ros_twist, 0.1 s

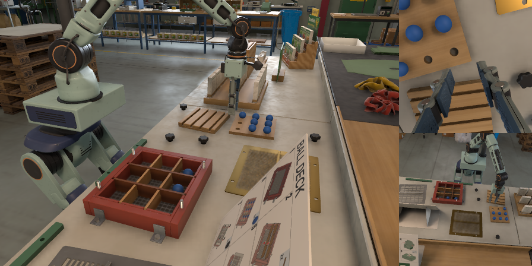R 527 218 109, 0 -1 -100, 0 -100 1, 38. Base. Camera 714 -733 500, -28 84 -46, 95 32 0

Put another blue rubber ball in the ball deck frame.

twist: {linear: {x: 0.034, y: 0.256, z: -0.002}, angular: {x: 0.00, y: 0.00, z: 0.00}}
gripper: {position: 0.042}
cmd_vel: {linear: {x: 0.000, y: 0.000}, angular: {z: 0.00}}
